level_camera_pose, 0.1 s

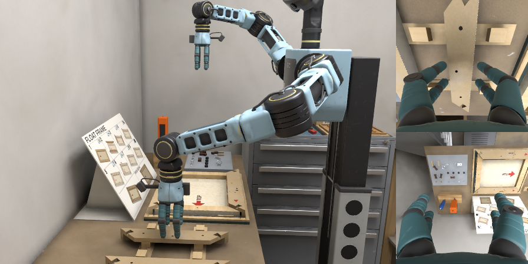R 18 70 1543, 0 100 0, -6 0 -100, 112, tips 19 -66 131, 19 66 131, -19 66 131, -19 -66 131. L -65 465 904, 1 100 0, 5 0 100, 53, tips 18 34 131, 19 -35 131, -19 -35 131, -19 34 131. Base. Camera 503, 0 22 98, 100 -1 0
R504518636500600500494500400112t500500500i500500500m500500500r500500500 L484616476501600500505500600053t500500500i500500500m500500500r500500500 B500500500

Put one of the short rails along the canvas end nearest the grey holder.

L484618476501600500505500600053
